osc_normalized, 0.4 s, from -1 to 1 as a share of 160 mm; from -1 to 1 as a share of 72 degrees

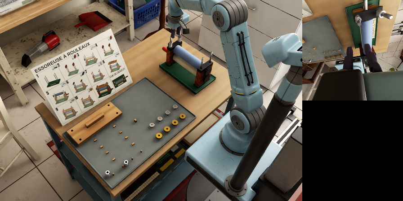R 571 -106 254, 0 0 -100, -3 -100 0, 27. Base. Camera -168 756 1168, 45 -43 -78, -69 -72 0

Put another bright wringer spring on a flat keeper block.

[-0.233, 0.511, -0.174, 0.000, 0.000, 0.000, 0.26, 0.000, 0.000, 0.000]
